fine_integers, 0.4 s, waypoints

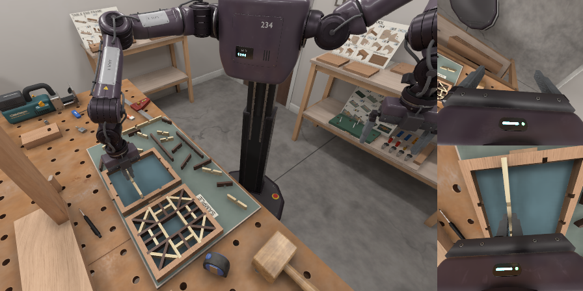R 543 -328 61, 0 0 -100, -87 50 0, 7. L 329 433 291, 0 0 -100, 0 100 0, 110. Base. Camera 906 192 702, -67 -29 -68, -38 92 -2
54266,-32823,6094,-15718,27161,-11,685,32926,43281,29059,-9,-31388,26,11000,0,0,0

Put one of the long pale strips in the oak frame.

54334,-32653,5487,-15720,27159,-5,0,32947,43299,29051,-10,-31386,43,11000,-14,-6,-1
